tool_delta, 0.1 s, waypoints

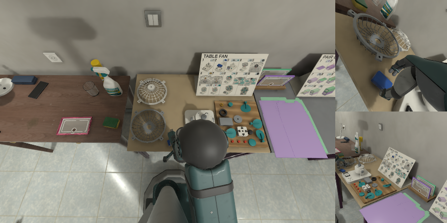R 34 841 192, 9 100 2, -30 1 96, 54, tips 15 12 124, 21 81 125, 4 81 125. Base. Head 90 65. Camera 884, 0 91 42, 100 0 0

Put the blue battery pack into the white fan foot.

R502500524500500500499t500500500i500500500m500500500 B501500500 E499500
